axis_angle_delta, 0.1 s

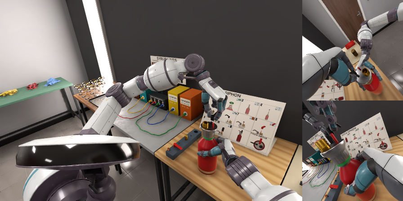R 687 -3 989, -1 86 -50, 100 1 0, 85, tips 22 5 153, 30 110 154, 6 111 154. L 714 -8 1165, -1 -1 -100, 1 100 -1, 2, tips 22 -43 153, 24 -75 155, 9 -56 79. Base. Camera 117 -340 1577, 55 72 -43, 76 -65 -11

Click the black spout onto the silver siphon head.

right position: 0.0 0.0 0.0; rotation: 0.64 0.43 -0.63 0.1; gripper: 7.0; thumb: 0.1 3.1 -0.2; index: -0.1 -2.0 -0.1; middle: 0.0 -1.2 -0.1
left position: -0.2 0.2 -0.3; rotation: -0.63 0.59 -0.51 1.5; gripper: 0.0; thumb: 0.3 -1.8 -0.6; index: 0.3 1.8 -0.7; middle: 0.0 0.0 0.0
base: 0.0 0.0 0.0
